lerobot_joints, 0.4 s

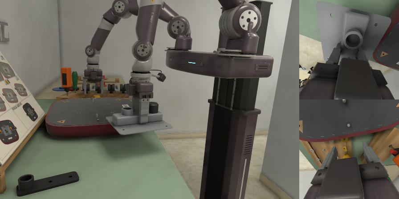R joints 38 53 27 69 0 30 -121, 423 -469 897, 0 0 -100, 99 -11 0, 80. L joints -16 31 39 101 0 9 18, 368 100 922, -1 0 -100, 4 -100 0, 50. Torso joints 826. Base. Camera 641 777 1156, -40 -89 -23, -91 40 4
{"right_j1.pos": 37.6, "right_j2.pos": 52.9, "right_j3.pos": 27.5, "right_j4.pos": 69.1, "right_j5.pos": -0.3, "right_j6.pos": 30.4, "right_j7.pos": -120.9, "right_grip.pos": 85, "left_j1.pos": -16.1, "left_j2.pos": 30.6, "left_j3.pos": 39.4, "left_j4.pos": 101.0, "left_j5.pos": 0.4, "left_j6.pos": 9.2, "left_j7.pos": 18.0, "left_grip.pos": 53, "t1.pos": 825.8, "forward.pos": 0.0, "left.pos": 0.0, "turn_left.pos": 0.0}

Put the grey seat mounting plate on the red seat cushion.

{"right_j1.pos": 37.5, "right_j2.pos": 59.2, "right_j3.pos": 27.7, "right_j4.pos": 65.0, "right_j5.pos": -0.4, "right_j6.pos": 27.9, "right_j7.pos": -120.8, "right_grip.pos": 85, "left_j1.pos": -16.1, "left_j2.pos": 30.0, "left_j3.pos": 39.3, "left_j4.pos": 101.4, "left_j5.pos": 0.4, "left_j6.pos": 9.4, "left_j7.pos": 18.1, "left_grip.pos": 42, "t1.pos": 826.2, "forward.pos": 0.0, "left.pos": 0.0, "turn_left.pos": 0.0}
